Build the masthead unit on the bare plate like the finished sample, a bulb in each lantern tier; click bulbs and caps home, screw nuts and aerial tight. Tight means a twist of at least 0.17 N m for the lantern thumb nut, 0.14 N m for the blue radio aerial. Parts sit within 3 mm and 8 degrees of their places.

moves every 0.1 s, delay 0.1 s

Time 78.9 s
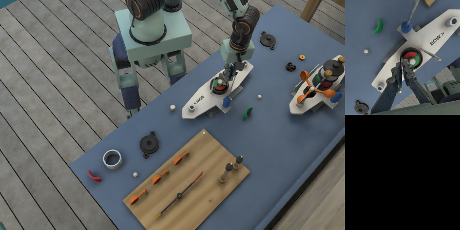C562 R555721410500600501403500477005e499588437

hold
hold
hold
hold
R500491500
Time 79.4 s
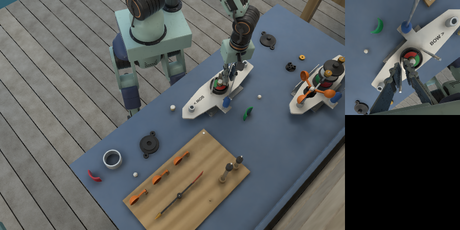C562 R555721410500600501403500477014e499588437

R500481500
R500473500
R500469500
R500463499
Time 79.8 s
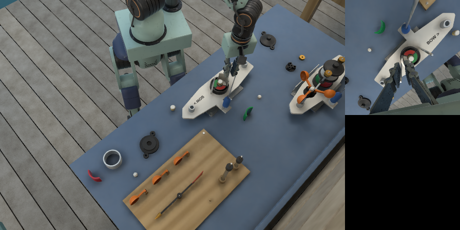C562 R555712410500600501403501476014e495587441

R501461499500501500500
R510473494500505500500
R521488489501510500500
R531504483501513501500
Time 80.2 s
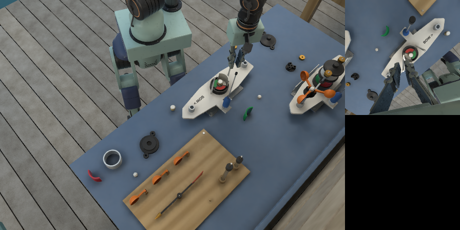C562 R559698407501600501401501484014e491585445

R535514480500515500540
R535519476499516500500
R530520473499515500500e532516478
R518521467499515499500
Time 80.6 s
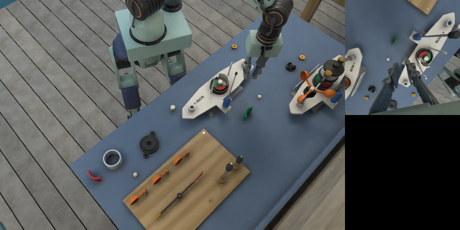C562 R572704398500600501400500504026e502590435

R505522464499515499500
R496528468500516499500
R495536478500516499500
R497537488499513499500
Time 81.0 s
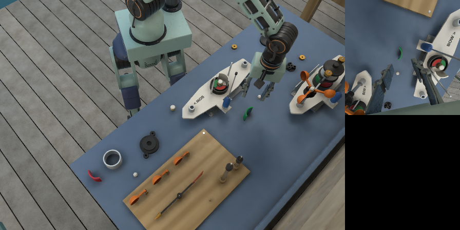C562 R574716384500600502404500528054e511597426

R498534494499511500500
R499525498499509500500
R500517499499506500500
R500508500
